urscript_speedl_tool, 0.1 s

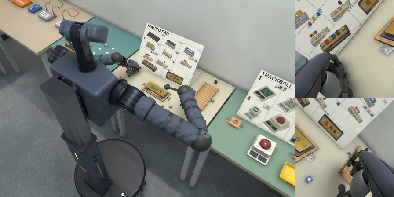R 208 1164 911, 0 100 0, 40 0 92, 32, tips 15 14 108, 16 79 109, 6 43 74, -10 40 66, -21 39 59. L -105 1236 1193, 0 100 0, -80 0 -60, 14, tips 17 -27 106, 17 -68 107, 6 -44 74, -10 -40 66, -21 -39 59. Base. Camera 1236, -1 78 62, 100 1 0

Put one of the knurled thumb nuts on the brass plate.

speedl(in_tool([0.000, 0.000, 0.000, 0.00, 0.00, 0.00]), a=5) # right
rq_move(171) # right
set_thumb([0.000, 0.000, 0.000]) # right
set_index([0.000, 0.000, 0.000]) # right
set_middle([0.000, 0.000, 0.000]) # right
set_ring([0.000, 0.000, 0.000]) # right
set_little([0.000, 0.000, 0.000]) # right
speedl(in_tool([0.000, 0.000, 0.000, 0.00, 0.00, 0.00]), a=5) # left
rq_move(214) # left
set_thumb([0.000, 0.033, 0.015]) # left
set_index([0.000, -0.034, 0.020]) # left
set_middle([0.000, 0.000, 0.016]) # left
set_ring([0.000, -0.002, 0.018]) # left
set_little([-0.002, 0.000, 0.012]) # left
set_base([0.000, 0.000, 0.00])
